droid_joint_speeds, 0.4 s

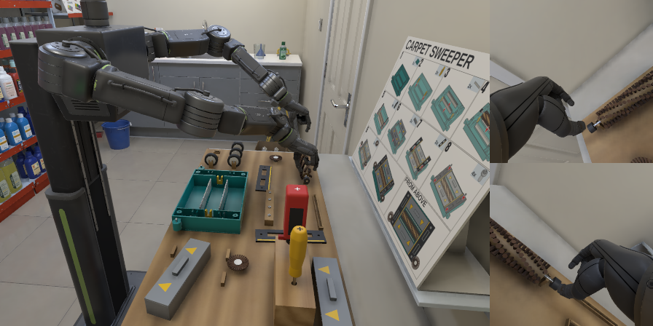R joints 73 2 -99 58 31 -57 81, 656 50 78, 17 0 -99, 99 0 17, 20, tips 13 17 105, 13 61 105, 5 37 62, -9 34 55, -18 33 50. L joints 96 46 -122 89 45 -36 75, 643 258 133, 14 0 -99, -99 0 -14, 20, tips 13 -16 105, 13 -61 105, 5 -37 63, -9 -34 56, -18 -33 50. Torso joints 819. Base. Camera 531 -886 548, -8 89 -44, 100 9 1

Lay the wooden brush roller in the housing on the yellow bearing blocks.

[0.00, 0.00, 0.00, 0.00, 0.00, 0.00, 0.00, 0.76, 0.000, 0.000, 0.000, 0.000, 0.000, 0.000, 0.000, 0.000, 0.000, 0.003, 0.000, 0.000, 0.000, 0.000, 0.000, -0.31, -0.06, 0.09, -0.31, -0.28, 0.21, 0.11, 0.75, 0.000, 0.000, 0.000, 0.000, 0.000, 0.000, 0.000, 0.000, 0.000, 0.000, 0.000, 0.000, 0.000, 0.000, 0.000, 0.000, 0.000, 0.000, 0.000]
